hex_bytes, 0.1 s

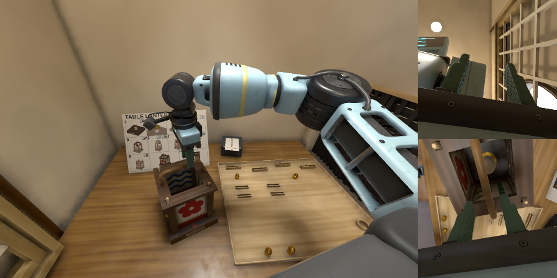R -64 320 356, 0 100 -1, -42 1 91, 37. L -283 405 -73, -19 -88 44, -96 7 -26, 52. Base. Camera 1455, 0 57 82, 100 0 0

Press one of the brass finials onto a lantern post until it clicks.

6DE7EB814811809819A9C80080080080080080087F800800800
